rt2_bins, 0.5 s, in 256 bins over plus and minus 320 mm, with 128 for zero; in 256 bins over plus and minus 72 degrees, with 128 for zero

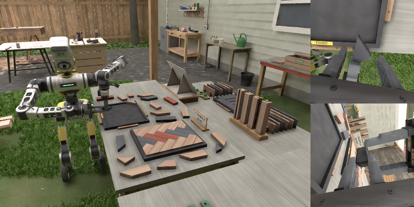R 446 203 130, 18 98 0, 0 0 100, 21. L 460 228 153, 0 0 -100, 98 -18 0, 58. Base. Camera 1791 87 749, -86 32 -41, 35 94 -1

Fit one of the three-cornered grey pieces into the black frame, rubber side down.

0 128 128 128 128 128 128 255 128 128 127 128 128 128 202 128 128 128
